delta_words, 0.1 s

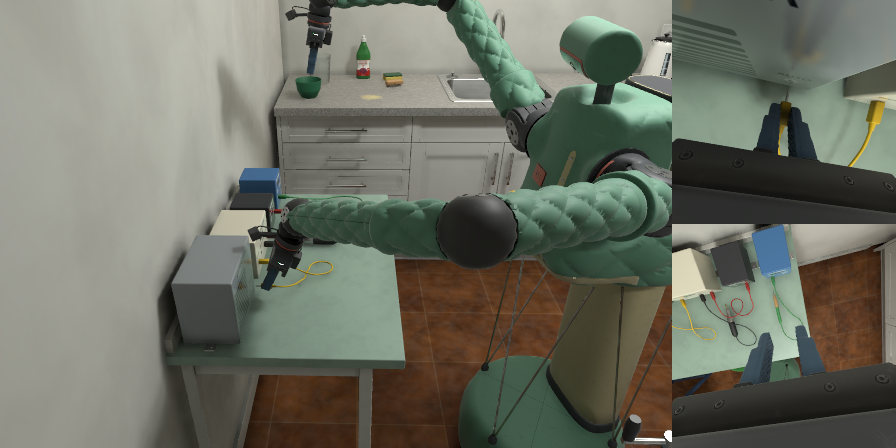R -80 362 1558, -20 98 1, 4 0 100, 28. L -181 764 1033, -43 90 1, 4 0 100, 11. Camera 816, -1 50 87, 100 2 0

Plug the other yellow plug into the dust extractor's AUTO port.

R left 1 tipaway 0 L left 8 tipaway 0 close 11
